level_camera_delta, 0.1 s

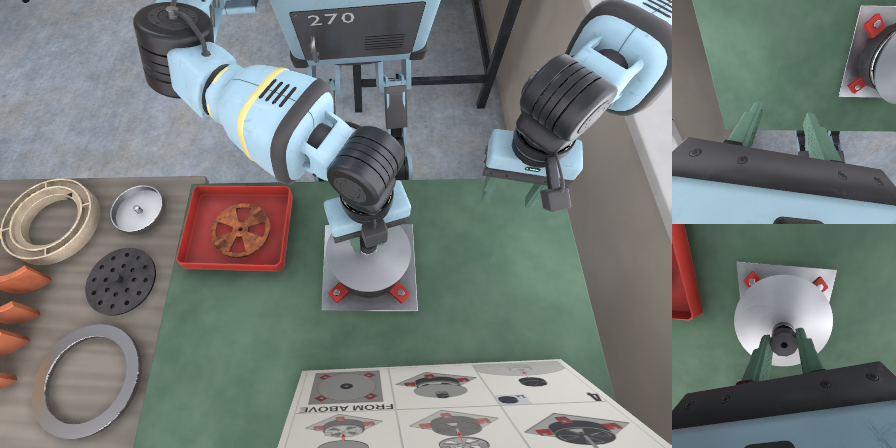R 4 604 274, 0 100 1, 96 0 27, 31. L 223 565 324, -1 100 0, -97 0 24, 54. Base. Camera 1569, -7 89 45, 100 8 0

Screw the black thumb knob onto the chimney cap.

R500501498500555500469 L500500499 B500500500
